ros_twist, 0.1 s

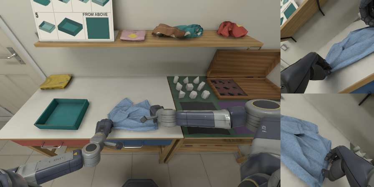R 485 -82 841, 6 1 -100, 98 18 6, 28, tips 15 25 124, 21 68 125, 4 68 126, -13 69 122, -27 71 109. L 432 177 824, 42 0 -91, -91 0 -42, 0, tips 14 -44 124, 22 -53 126, 3 -51 126, -12 -47 122, -28 -49 109. Base. Head 0 46. Camera 114 0 1444, 70 0 -72, 0 -100 0

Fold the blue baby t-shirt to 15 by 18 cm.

right_twist: {linear: {x: 0.018, y: 0.003, z: -0.037}, angular: {x: 0.00, y: 0.00, z: 0.11}}
right_gripper: {position: 0.028}
right_thumb: {thumb_x: 0.000, thumb_y: 0.000, thumb_z: 0.000}
right_index: {index_x: 0.000, index_y: 0.000, index_z: 0.000}
right_middle: {middle_x: 0.000, middle_y: 0.000, middle_z: 0.000}
right_ring: {ring_x: 0.000, ring_y: 0.000, ring_z: 0.000}
right_little: {little_x: 0.000, little_y: 0.000, little_z: 0.000}
left_twist: {linear: {x: 0.000, y: 0.000, z: 0.000}, angular: {x: 0.00, y: 0.00, z: 0.00}}
left_gripper: {position: 0.000}
left_thumb: {thumb_x: 0.000, thumb_y: 0.000, thumb_z: 0.000}
left_index: {index_x: 0.000, index_y: 0.000, index_z: 0.000}
left_middle: {middle_x: 0.000, middle_y: 0.000, middle_z: 0.000}
left_ring: {ring_x: 0.000, ring_y: 0.000, ring_z: 0.000}
left_little: {little_x: 0.000, little_y: 0.000, little_z: 0.000}
cmd_vel: {linear: {x: 0.000, y: 0.000}, angular: {z: 0.00}}
head: {pan: 0.00, tilt: 0.00}
